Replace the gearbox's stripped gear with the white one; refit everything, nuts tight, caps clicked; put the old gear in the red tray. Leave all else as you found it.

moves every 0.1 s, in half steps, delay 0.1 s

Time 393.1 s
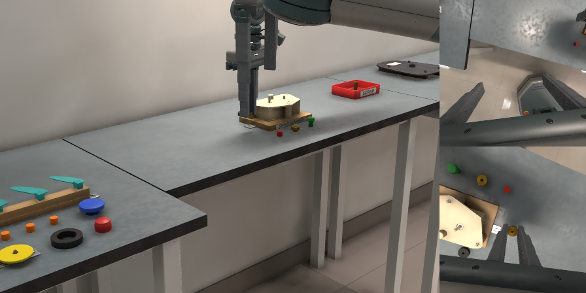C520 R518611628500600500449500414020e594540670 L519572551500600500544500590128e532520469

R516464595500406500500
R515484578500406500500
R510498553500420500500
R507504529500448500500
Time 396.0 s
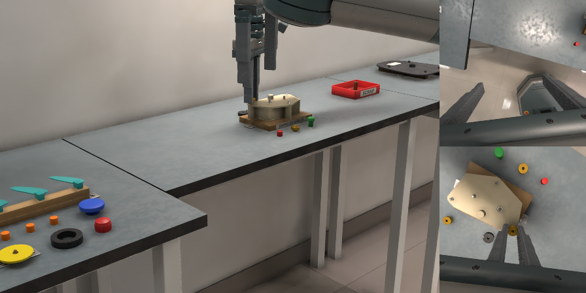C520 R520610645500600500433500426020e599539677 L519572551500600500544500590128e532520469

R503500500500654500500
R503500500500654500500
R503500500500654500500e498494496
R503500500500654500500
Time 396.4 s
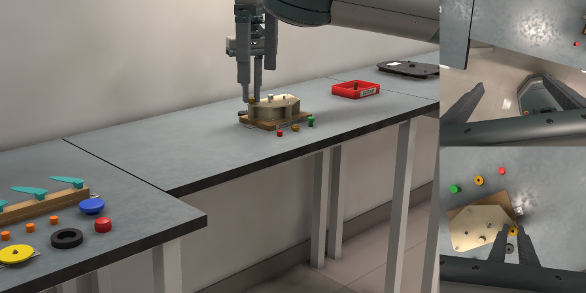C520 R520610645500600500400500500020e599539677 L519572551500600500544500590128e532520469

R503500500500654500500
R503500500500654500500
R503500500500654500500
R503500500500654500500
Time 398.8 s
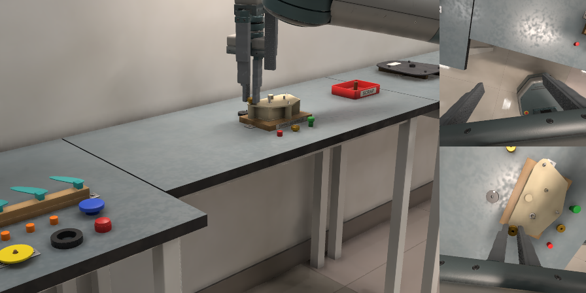C520 R520611645500600500585500447029e599534676 L519572551500600500544500590128e532520469

R502496501500394500500
R502496501500366500500
R503498503500352500500
R503498500500348500500
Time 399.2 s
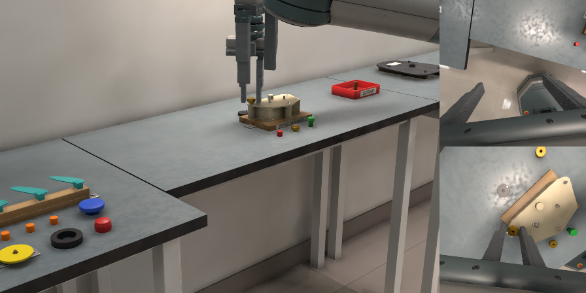C520 R520611645500600500600500500030e599535676 L519572551500600500544500590128e532520469

R503498500500346500500
R503498500500346500500
R503498500499346502500
R503498500499346502500
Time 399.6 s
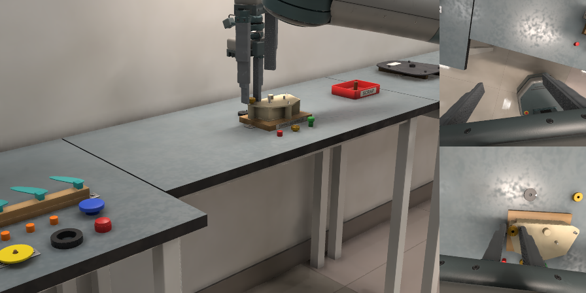C520 R520611645500600500567500574030e599537677 L519572551500600500544500590128e532520469

R502498501499346502500
R503498503500346500500
R503498503500346500500
R503498500500346500500
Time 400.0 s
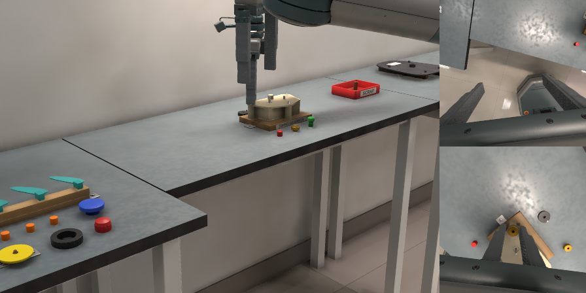C520 R520611645500600500490500600030e599538677 L519572551500600500544500590128e532520469

R503498500500346500500
R503498500500346500500e498500496
R503498500500346500500
R502498501500346500500
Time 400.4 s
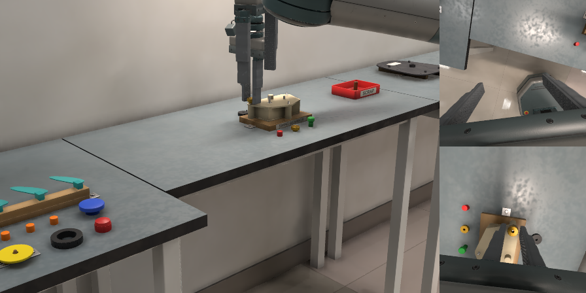C520 R520611645500600500420500559030e599538677 L519572551500600500544500590128e532520469

R503498500500346500500
R502498501500346500500
R503498500498346499500
R502498501498346499500
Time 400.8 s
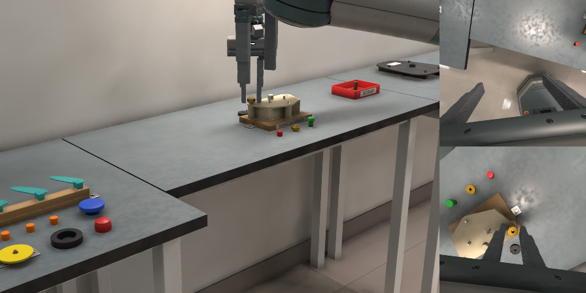C520 R520611645500600500402500480030e599539677 L519572551500600500544500590128e532520469

R503498500500354500500
R503498500500392500500
R503498500500436500500
hold
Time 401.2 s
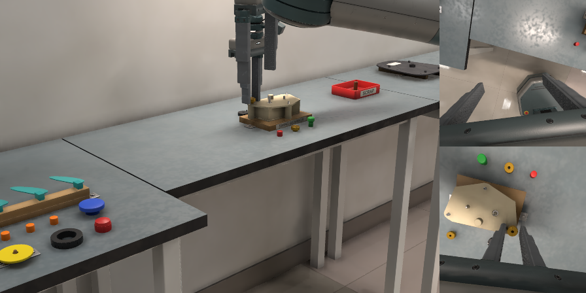C520 R520611645500600500440500420030e599539677 L519572551500600500544500590128e532520469

hold
hold
hold
R504498501500512500470
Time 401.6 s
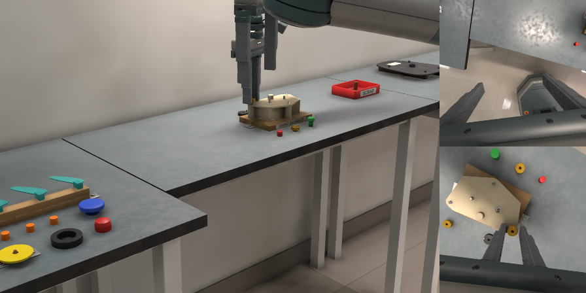C520 R520611645501600500446500416030e599539677 L519572551500600500544500590128e532520469

R504498501500530500500
R503498500500570500500
R503498500500606500500
R503498500502634501500
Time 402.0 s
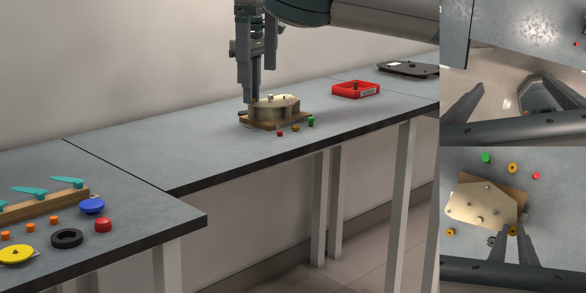C520 R520611645501600500424500435020e599539677 L519572551500600500544500590128e532520469

R503498500502648501500
R503498500502652501500e500494497
R503498500500654500500
R503498500500654500500
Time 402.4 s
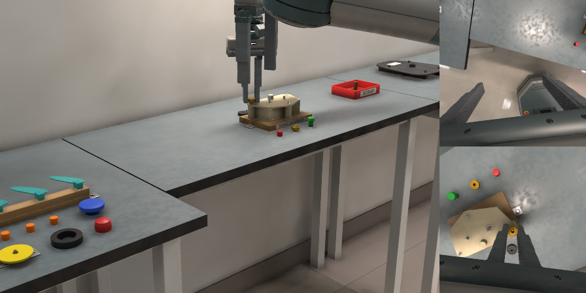C520 R520611645500600500401500510020e599538677 L519572551500600500544500590128e532521469

R503498500500654500500
R503498500500654500500
R503498500500654500500
R503498500500654500500
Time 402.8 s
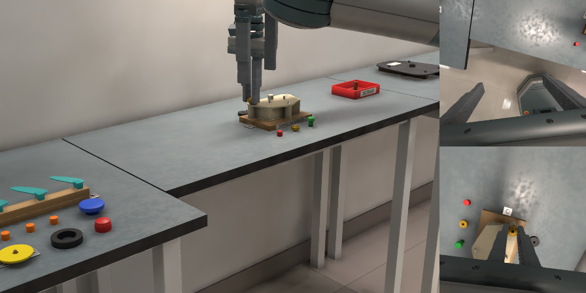C520 R520611645500600500441500581020e599538677 L519572551500600500544500590128e532521469

R503498500500654500500
R503498500500654500500
R503498500501656498500
R503498500501656498500
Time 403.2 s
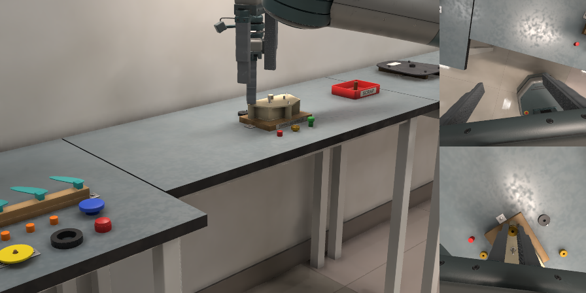C520 R520611645500600500520500598020e600537677 L519572551500600500544500590128e532521469

R503498500501654498500
R503498500501654498500
R503498500500654500500e497488495
R503498500500654500500
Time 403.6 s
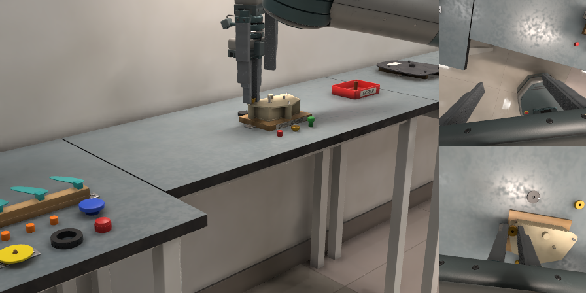C520 R520611645500600500586500550020e599536677 L519572551500600500544500590128e532521469

R503498500501654498500
R503498500501654498500
R503498500501648498500
R503498500500608500500
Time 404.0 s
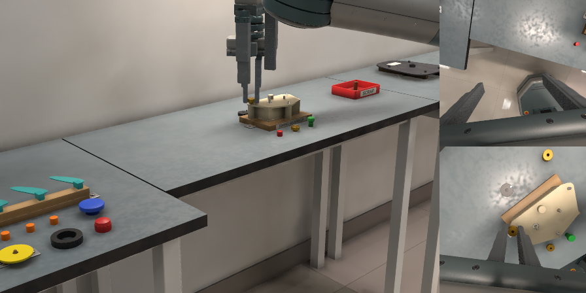C520 R520611645500600500595500470020e599534676 L519572551500600500544500590128e532520469

R503498500500564500500
hold
hold
hold
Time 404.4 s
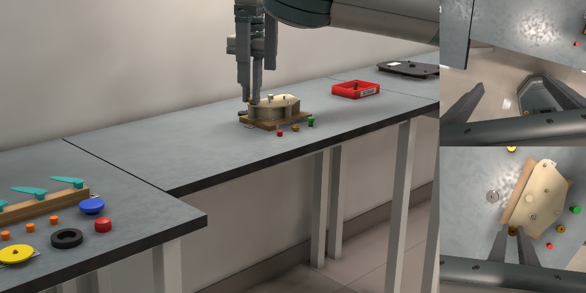C520 R520611645500600500584500445020e599534676 L519572551500600500544500590128e532520469

hold
R503498500500488500510
R503498500500470500500
R503498500500430500500
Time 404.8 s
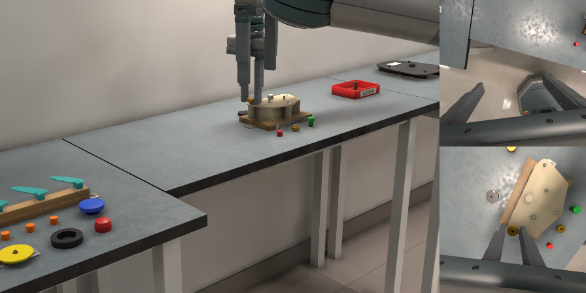C520 R520611645500600500586500450030e599534676 L519572551500600500544500590128e532520469

R502498501500394500500
R502498501500366500500
R502498501500354500500
R503498500500348500500
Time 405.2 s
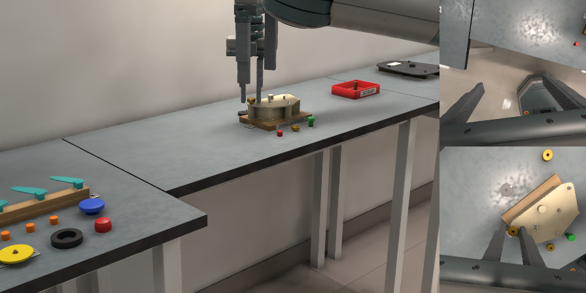C520 R520611645500600500599500510030e599535676 L519572551500600500544500590128e532520469

R504498501500346500500
R503498500500346500500
R502498501499346502500
R503498500499346502500
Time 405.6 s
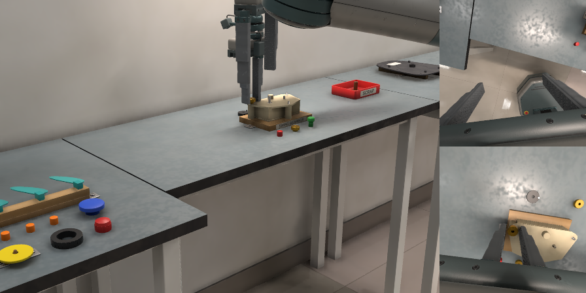C520 R520611645500600500559500580030e599537676 L519572551500600500544500590128e532520469

R504498501500346500500
R504498501500346500500
R502498501500346500500
R502498501500346500500e494506495
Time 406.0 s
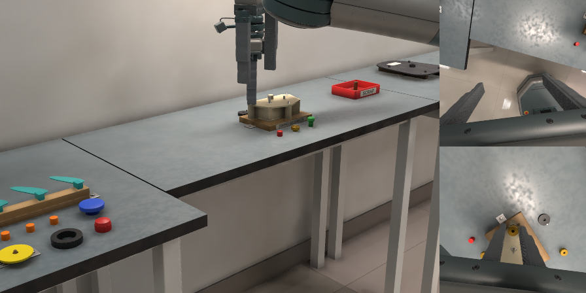C520 R520611645500600500480500598030e599538677 L519572551500600500544500590128e532520469

R502498501500346500500
R503498500500346500500
R503498500498346499500
R503498500498346499500
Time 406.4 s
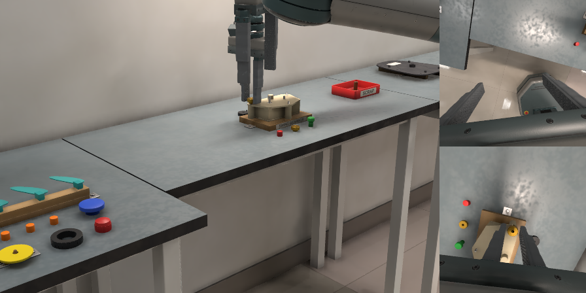C520 R520611645500600500414500551030e599538677 L519572551500600500544500590128e532520469

R502498501500346500500
R503498500499346502500
R503498500499346502500
R503498500500346500500
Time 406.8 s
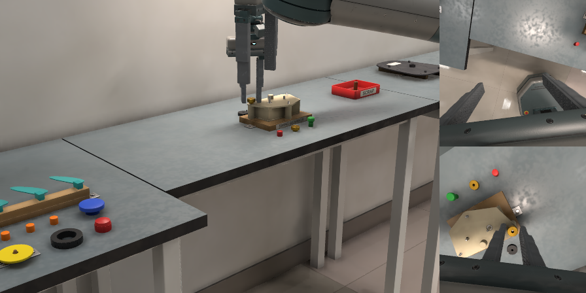C520 R520611645500600500405500470030e599539677 L519572551500600500544500590128e532520469

R503498500500352500500
R503498500500392500500
R502498501500436500500
R503498503500474500500
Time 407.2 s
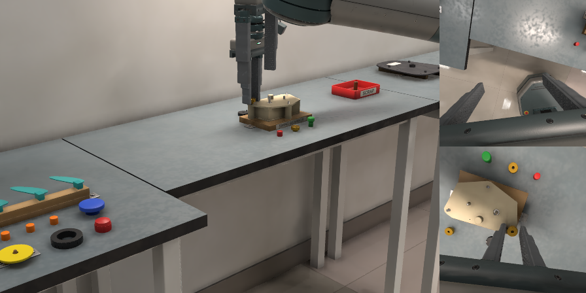C520 R520611645500600500442500418030e599540677 L519572551500600500544500590128e532520469

hold
hold
R503498500
R503498500500502500470
R503498500500512500500
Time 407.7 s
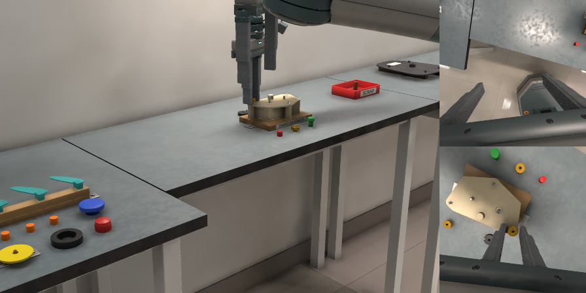C520 R520611645500600500445500416030e599540677 L519572551500600500544500590128e532520469

R503498500500530500500
R503498500500568500500
R503498500500606500500
R503498500500634500500e497492495
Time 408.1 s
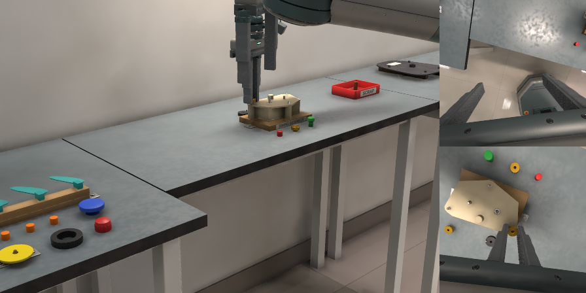C520 R520611645500600500429500429020e599540677 L519572551500600500544500590128e532520469

R503498500500648500500
R503498500500652500500
R503498500500654500500
R503498500500654500500
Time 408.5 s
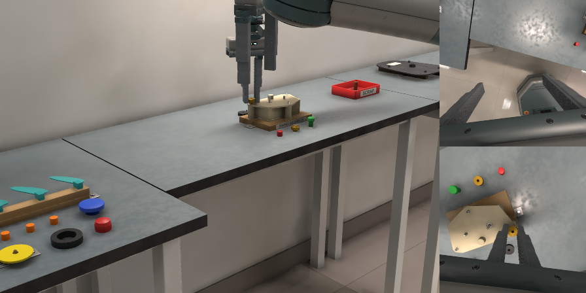C520 R520611645500600500400500500020e599538677 L519572551500600500544500590128e532520469

R503496500500654500500
R503496500500654500500
R503496500500654500500
R503496500500654500500
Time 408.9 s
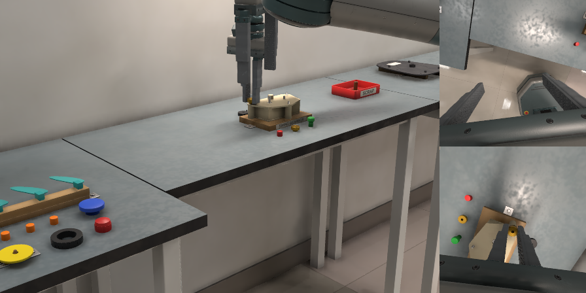C520 R520611645500600500433500574020e600538677 L519572551500600500544500590128e532520469

R503496500500654500500
R503496500500654500500
R503496500500654500500
R503496500500654500500
